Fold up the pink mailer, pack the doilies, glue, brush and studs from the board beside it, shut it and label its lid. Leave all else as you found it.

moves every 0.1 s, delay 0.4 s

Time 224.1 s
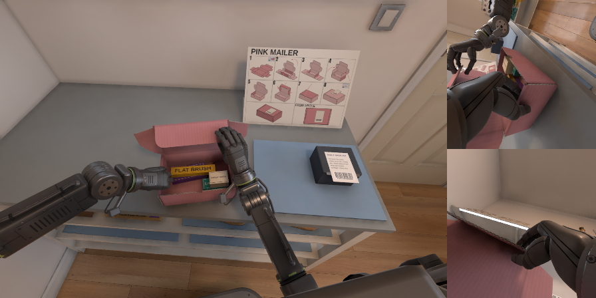C551 R497609350450498587501400499024t514523604i517559605m504562606r489563603l476556592e547629245 L452642331493587549400497492005t512474604i518456605m503457606r489458602l476460592e386588254 E489550

Ri501496500m499496500r500493500
Ri500496500m499495500r500492500
Ri500495500m499494500r500491500
Rm500494500r500492500
Rm500494500r499493500
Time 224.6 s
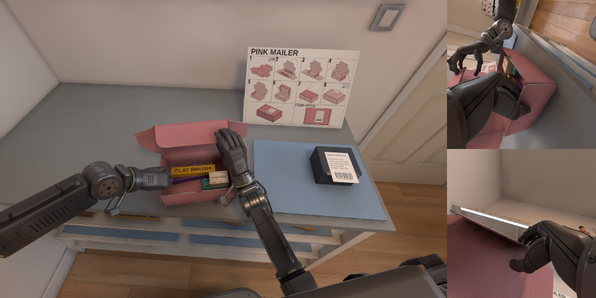C551 R496612350450499587501400499040t513516604i518566605m504570604r491570600l477565591e548629246 L452642331493587549400497492005t512474604i518456605m503456606r489457602l476460592e386588254 E489550

R501499499497500500500t500492500i500506499m500502500r499499501l500506500
R501496497492500499500t500491500i499509499m500506500r499502501l500509500 Lm500507496r502506497
R501491495487500499500m501507500r499504501
R502485494484500499500i500504500r499502500l500503500
R502480494484500499500t500497500i500504500m500504500r499503500l500502500
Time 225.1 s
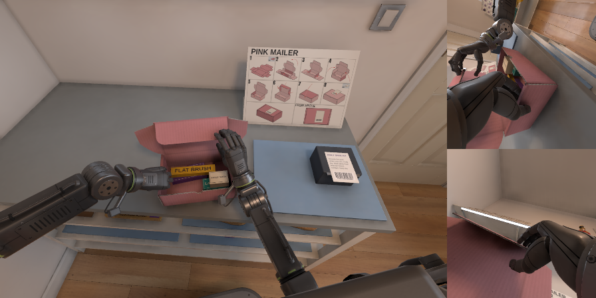C551 R496612350450499587501400500037t513514604i518563605m503566605r490567601l477566591e548629246 L452642331493587549400497492005t512474604i518456605m503456606r489457602l476460592e386588254 E489550

R503479495484500498500t500497500r500503500l500502500 Li499504499m502507497r500505497
R504480496484500498500m500501500r500502500l500502500
R505482498484500498500r500501500
R505484499484500498500
R507485500484500498500r500499500
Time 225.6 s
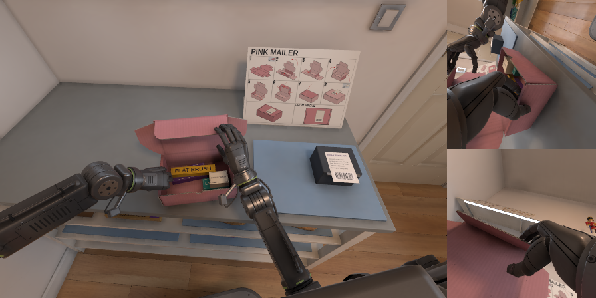C551 R497608348450516585499402518055t513506604i518573605m503574605r489574602l477575591e550629241 L452642331493587549400497492005t512474604i518456605m502457605r490458602l476460592e386588254 E489550

R509486500484500498500
R513487501485500498500
R517488501485500498500t500505500i500494500m500495500r500495500l500495500 Lt500492498i500502499m500504498r501503499
R523489502485501498500 Lt500499500i500501500m500501500r500501500
R528490503484501498500t500505500m500495500r500495500l500495500 Lt500501500i500499500m500499500r500499500l500499500
